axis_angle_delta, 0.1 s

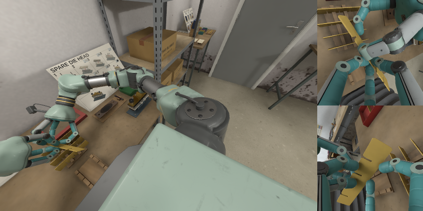R 488 8 999, -31 82 -49, 16 -46 -87, 40, tips 0 -31 132, 22 14 131, -23 14 132. L 448 8 1020, 17 -48 -86, 29 -81 51, 3, tips 0 10 147, 8 -5 147, -7 -5 147. Base. Head -60 50. Camera 66 -67 1402, 32 -56 -76, -86 -50 0

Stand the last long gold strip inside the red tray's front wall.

right position: 0.0 0.0 0.0; gripper: 3.9; thumb: 0.0 0.0 0.1; index: 0.2 0.0 0.2; middle: -0.1 0.0 0.1
left position: 0.0 0.0 0.0; gripper: 0.0; thumb: 0.0 -0.2 -0.1; index: 0.0 0.1 0.0; middle: 0.1 0.2 -0.1
base: 0.0 0.0 0.0
